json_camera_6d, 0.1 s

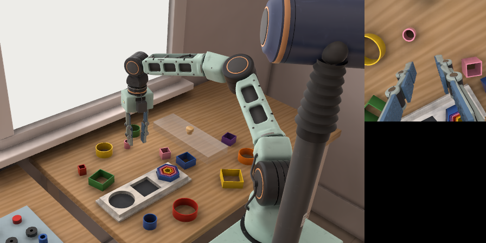R -159 56 1601, -6 86 51, 90 -18 40, 37. Base. Camera 970, 7 -85 -52
{"arm": {"position": [-0.159, 0.056, 1.601], "rotation": [-0.435, -0.484, 0.759, 0.898, -0.179, 0.401], "gripper": 0.037}, "base": [0.000, 0.000, 0.000]}

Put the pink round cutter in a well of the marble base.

{"arm": {"position": [-0.186, 0.040, 1.626], "rotation": [-0.476, -0.488, 0.732, 0.878, -0.209, 0.431], "gripper": 0.037}, "base": [0.000, 0.000, 0.000]}
